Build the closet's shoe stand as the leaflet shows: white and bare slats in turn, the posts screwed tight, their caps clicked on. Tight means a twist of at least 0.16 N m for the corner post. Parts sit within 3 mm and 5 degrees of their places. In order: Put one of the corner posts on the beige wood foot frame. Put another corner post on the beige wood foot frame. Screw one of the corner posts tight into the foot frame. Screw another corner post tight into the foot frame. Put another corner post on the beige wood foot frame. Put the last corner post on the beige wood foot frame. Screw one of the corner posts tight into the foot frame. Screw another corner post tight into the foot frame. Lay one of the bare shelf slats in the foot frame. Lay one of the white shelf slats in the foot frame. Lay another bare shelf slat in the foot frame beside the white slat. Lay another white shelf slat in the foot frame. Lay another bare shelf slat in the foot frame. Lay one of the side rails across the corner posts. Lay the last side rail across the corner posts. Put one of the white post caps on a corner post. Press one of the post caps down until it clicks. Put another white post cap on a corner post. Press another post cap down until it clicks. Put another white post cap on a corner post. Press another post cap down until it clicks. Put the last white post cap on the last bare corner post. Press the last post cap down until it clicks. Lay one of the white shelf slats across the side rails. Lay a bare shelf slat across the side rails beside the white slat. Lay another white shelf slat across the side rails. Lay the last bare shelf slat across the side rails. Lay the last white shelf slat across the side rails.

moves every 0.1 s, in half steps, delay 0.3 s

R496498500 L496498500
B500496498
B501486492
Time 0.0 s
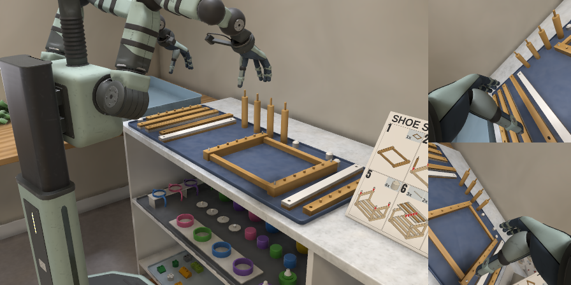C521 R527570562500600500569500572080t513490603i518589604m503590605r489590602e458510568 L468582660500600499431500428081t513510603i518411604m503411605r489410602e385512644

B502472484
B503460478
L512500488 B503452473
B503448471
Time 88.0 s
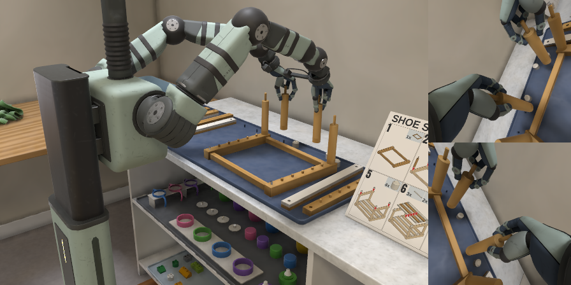C521 R578600586500600501552499585018t513524604i521555605m504555605r491536547e518523518 L556600619499600501402499479019t513476604i520445605m505444604r492464547e461535612

R433504413499472502500e479480421 L395502465499530502500
R435502412499470502500 L395504470499530502500
R434500414499470502500 L393502473499530502500
R443498426500474500500 L406500478499526502500
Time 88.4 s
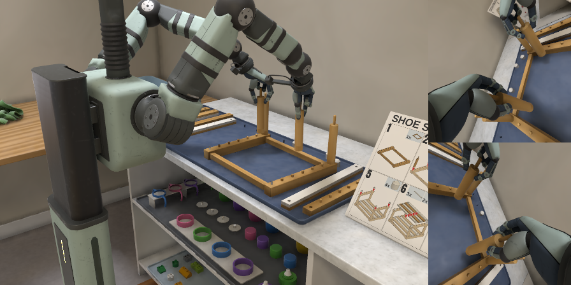C521 R562600569501600501536499593018t513524604i521555605m504555605r491536547e511515501 L533600610500600500400500498019t513476604i520445605m505444604r492464547e443525621

R453502441500478500500e473488475 L425502482499520502500e448504535
R463502448499482502500e460476537 L438502487499518502500e456510532
R463502444499480502500e455474562 L434504487499520502500e451506525
R454504432500476500500e462484550 L418506485500522500500e438506524
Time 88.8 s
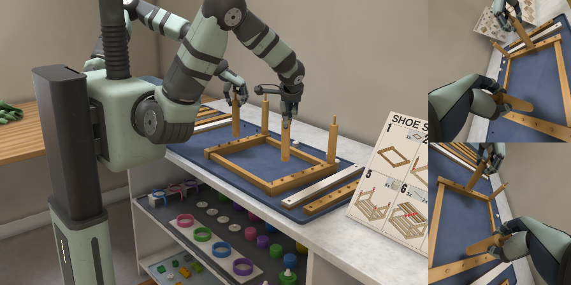C521 R550600552501600501517499599018t513524604i521555605m504555605r491536547e505512488 L513600605500600500401500517019t513476604i520445605m505444604r492464547e428523628

R456510433500478500500e481492533 L418512485500520500500
R474518453500488500500e507502527 L446522494500514500500
R493524473499494502500e521508524 L476524502
R503516490t502519493i497488496m501491497e515506513 L494514503
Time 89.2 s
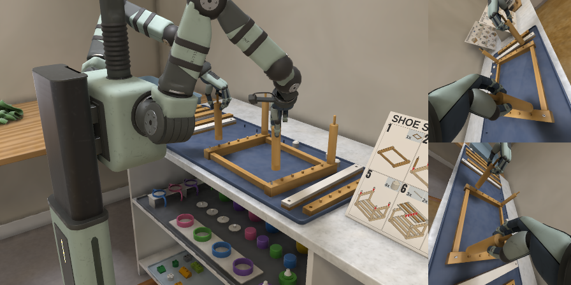C521 R541602539500600501502499600018t513524604i521555605m504555605r491536547e497508498 L497602602500600500405500532019t513476604i520445605m505444604r492464547e415525634

hold
hold
hold
hold
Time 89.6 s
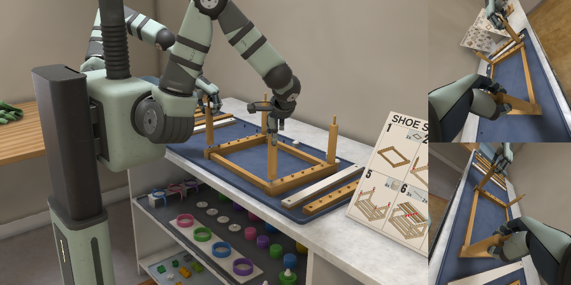C521 R541605536499600501499499600019t513524604i519556605m506555605r491536547e499509501 L494606602500600500406500534019t513476604i520445605m505444604r492464547e413527636

Rt502521493
hold
hold
hold
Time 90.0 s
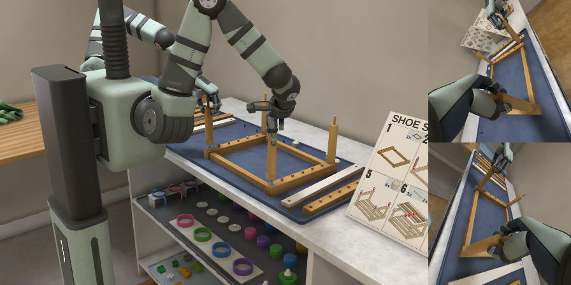C521 R540605535500600500499500600019t513524604i519556605m506555605r491536547e499509501 L494606602500600500406500534019t513476604i520445605m505444604r492464547e413526636

hold
hold
hold
R499500502 L499500502
